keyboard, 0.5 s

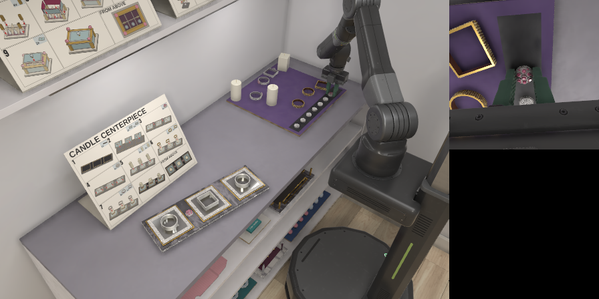R 495 1081 1544, 0 100 0, 78 0 -63, 23. Base. Camera 1107, 0 68 73, 100 1 0

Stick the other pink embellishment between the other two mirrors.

> a12 r31 s16 e1 x10
